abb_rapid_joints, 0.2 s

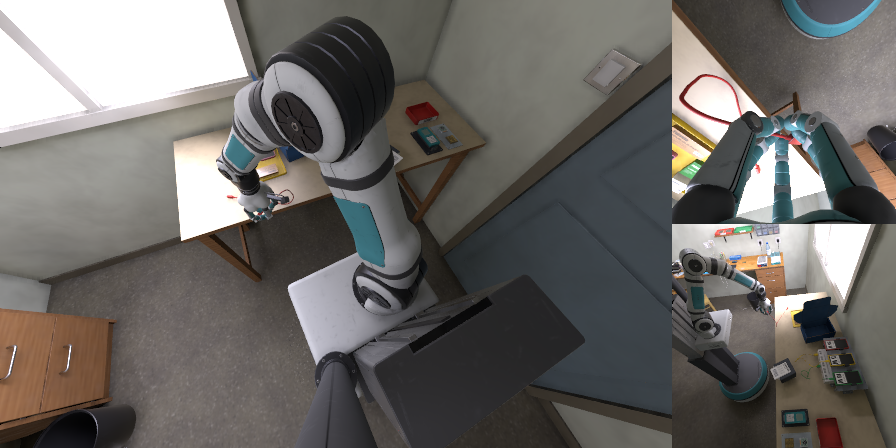R joints -28 18 121 -3 39 -57, 464 204 941, 5 -1 -100, 6 100 -1, 14, tips 0 -12 146, 12 -4 146, 13 11 148, -12 11 147, -13 -3 147. Torso joints 684. Base. Camera -1 160 1610, 42 -21 -89, -44 -90 0
MoveAbsJ [-27.7,18.2,120.9,-2.9,38.6,-56.5], vmax, fine, tool0;
g_MoveTo 14.2;
Set_thumb [0.0,-12.4,146.3];
Set_index [12.5,-3.9,146.0];
Set_middle [12.8,11.0,148.3];
Set_ring [-11.7,10.8,146.8];
Set_little [-12.7,-3.3,147.0];
Set_torso [683.8];
Set_base [0.0,0.0,0.0];

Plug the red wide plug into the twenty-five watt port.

MoveAbsJ [-31.0,21.5,121.4,-11.2,37.2,-52.6], vmax, fine, tool0;
g_MoveTo 12.2;
Set_thumb [0.0,-14.1,146.3];
Set_index [13.3,-4.7,146.9];
Set_middle [6.8,12.0,145.3];
Set_ring [-6.7,11.8,145.8];
Set_little [-14.7,-5.3,146.1];
Set_base [-0.1,-0.2,0.0];
